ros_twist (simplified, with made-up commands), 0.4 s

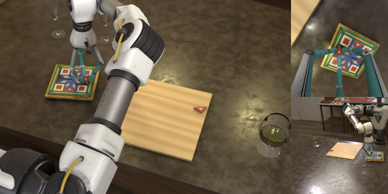R 619 98 858, -10 1 -99, -25 97 4, 16, tips 0 -15 199, 12 7 199, -12 6 200. Base. Camera -238 -502 1820, 64 28 -72, 40 -92 0

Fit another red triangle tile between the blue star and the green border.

twist: {linear: {x: 0.000, y: 0.000, z: -0.001}, angular: {x: 0.00, y: 0.00, z: 0.00}}
gripper: {position: 0.013}
thumb: {thumb_x: 0.000, thumb_y: -0.008, thumb_z: 0.003}
index: {index_x: 0.005, index_y: 0.008, index_z: 0.003}
middle: {middle_x: -0.008, middle_y: 0.008, middle_z: 0.005}
cmd_vel: {linear: {x: 0.000, y: 0.000}, angular: {z: 0.000}}
